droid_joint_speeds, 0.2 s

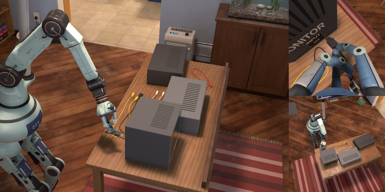R joints -12 29 122 -101 30 -94, 505 -5 114, 50 -37 -78, -84 -43 -33, 13, tips 0 28 100, 10 2 145, -5 0 142. Torso joints 276. Base. Camera 995 -1275 1307, -21 78 -58, 96 28 3

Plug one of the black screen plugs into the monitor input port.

[-0.44, 0.34, 0.00, -0.27, 0.87, 0.50, 1.00, 0.000, 0.000, 0.000, 0.000, 0.000, 0.000, 0.000, 0.000, 0.000, 0.000, 0.000, 0.000, 0.00]
